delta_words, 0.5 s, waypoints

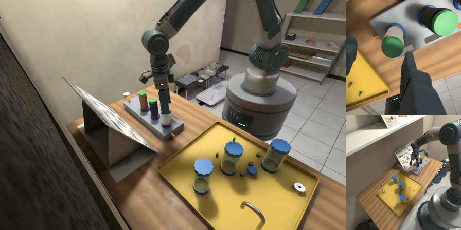R -44 411 592, 9 99 6, 1 -6 100, 67. Base. Camera 569, -3 64 77, 100 4 0

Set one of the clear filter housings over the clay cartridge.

R right 35 up 55 near 76 tipnear 1 cw 6 tipleft 2 B500500500
